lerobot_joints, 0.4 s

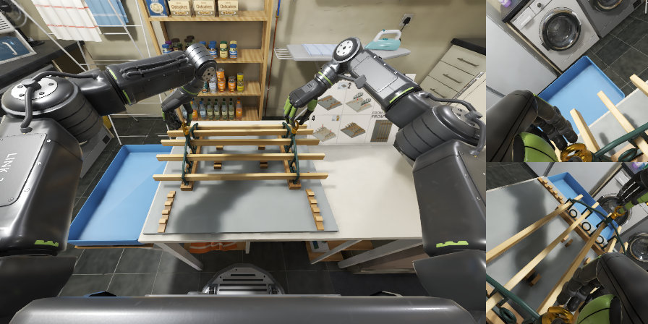R joints 91 30 -78 48 119 -95 -80, 574 -191 198, 0 0 -100, -22 98 0, 15, tips 15 31 124, 21 61 125, 4 62 125, -13 63 122, -28 64 109. L joints 100 20 -97 69 72 -115 128, 573 209 198, -1 0 -100, -6 -100 0, 15, tips 15 -31 124, 21 -61 125, 4 -61 125, -13 -63 121, -27 -64 109. Torso joints 402. Base. Head 0 50. Camera 101 0 546, 64 0 -77, 0 -100 0
{"right_j1.pos": 90.9, "right_j2.pos": 29.5, "right_j3.pos": -77.9, "right_j4.pos": 47.8, "right_j5.pos": 118.9, "right_j6.pos": -94.5, "right_j7.pos": -80.3, "right_grip.pos": 16, "right_thumb_x.pos": 15.1, "right_thumb_y.pos": 31.3, "right_thumb_z.pos": 124.0, "right_index_x.pos": 20.7, "right_index_y.pos": 61.5, "right_index_z.pos": 125.0, "right_middle_x.pos": 3.9, "right_middle_y.pos": 61.9, "right_middle_z.pos": 124.8, "right_ring_x.pos": -12.7, "right_ring_y.pos": 62.9, "right_ring_z.pos": 122.0, "right_little_x.pos": -27.9, "right_little_y.pos": 64.1, "right_little_z.pos": 109.1, "left_j1.pos": 100.1, "left_j2.pos": 20.4, "left_j3.pos": -96.9, "left_j4.pos": 69.1, "left_j5.pos": 72.0, "left_j6.pos": -115.5, "left_j7.pos": 128.4, "left_grip.pos": 15, "left_thumb_x.pos": 14.8, "left_thumb_y.pos": -31.5, "left_thumb_z.pos": 124.2, "left_index_x.pos": 20.8, "left_index_y.pos": -61.1, "left_index_z.pos": 125.3, "left_middle_x.pos": 3.8, "left_middle_y.pos": -60.9, "left_middle_z.pos": 125.3, "left_ring_x.pos": -12.8, "left_ring_y.pos": -62.7, "left_ring_z.pos": 121.3, "left_little_x.pos": -27.3, "left_little_y.pos": -64.0, "left_little_z.pos": 108.9, "t1.pos": 401.6, "forward.pos": 0.0, "left.pos": 0.0, "turn_left.pos": 0.0, "pan.pos": 0.0, "tilt.pos": 49.9}

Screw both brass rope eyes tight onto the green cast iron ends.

{"right_j1.pos": 89.7, "right_j2.pos": 35.2, "right_j3.pos": -78.0, "right_j4.pos": 58.1, "right_j5.pos": 117.7, "right_j6.pos": -85.2, "right_j7.pos": -67.5, "right_grip.pos": 6, "right_thumb_x.pos": 15.2, "right_thumb_y.pos": 35.7, "right_thumb_z.pos": 124.0, "right_index_x.pos": 20.7, "right_index_y.pos": 55.8, "right_index_z.pos": 125.1, "right_middle_x.pos": 3.9, "right_middle_y.pos": 56.1, "right_middle_z.pos": 124.8, "right_ring_x.pos": -12.7, "right_ring_y.pos": 54.0, "right_ring_z.pos": 121.9, "right_little_x.pos": -27.9, "right_little_y.pos": 56.4, "right_little_z.pos": 109.2, "left_j1.pos": 104.1, "left_j2.pos": 23.0, "left_j3.pos": -103.5, "left_j4.pos": 75.8, "left_j5.pos": 74.5, "left_j6.pos": -107.8, "left_j7.pos": 123.7, "left_grip.pos": 3, "left_thumb_x.pos": 14.9, "left_thumb_y.pos": -37.5, "left_thumb_z.pos": 124.2, "left_index_x.pos": 20.8, "left_index_y.pos": -55.1, "left_index_z.pos": 125.4, "left_middle_x.pos": 3.8, "left_middle_y.pos": -53.2, "left_middle_z.pos": 125.4, "left_ring_x.pos": -12.8, "left_ring_y.pos": -54.7, "left_ring_z.pos": 121.4, "left_little_x.pos": -27.4, "left_little_y.pos": -57.4, "left_little_z.pos": 109.0, "t1.pos": 401.4, "forward.pos": 0.0, "left.pos": 0.0, "turn_left.pos": 0.0, "pan.pos": 0.0, "tilt.pos": 49.9}
